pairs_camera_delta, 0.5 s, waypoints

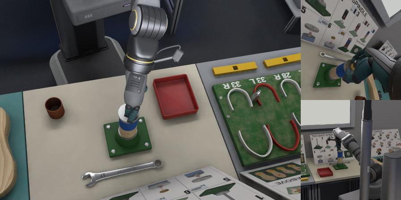R -37 24 732, -9 47 88, -27 84 -48, 14, tips 14 21 90, 14 59 91, 5 36 62. Camera 824, 9 -47 -88

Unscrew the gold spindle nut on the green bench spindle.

position x=-29 y=+9 z=-7 rotation rx=+0.0 ry=+0.1 rz=-0.1 grip=-1 thumb thumb_x=+0 thumb_y=+0 thumb_z=+0 index index_x=+0 index_y=-2 index_z=+0 middle middle_x=+0 middle_y=+0 middle_z=+0
